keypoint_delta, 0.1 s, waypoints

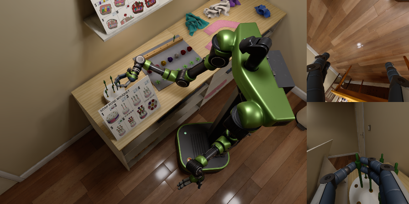R -241 1325 837, -84 11 -53, -53 0 85, 6, tips 0 -11 144, 12 13 147, -12 11 146. L 249 1563 190, -30 88 -37, 94 33 2, 126, tips 0 75 145, 12 -74 147, -12 -74 147. Base. Camera 2367, 1 88 47, 100 -1 0

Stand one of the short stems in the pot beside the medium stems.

R478515480506501494510501482t500520490i500480491m500484493 L500500500500500500500500500 B500500500
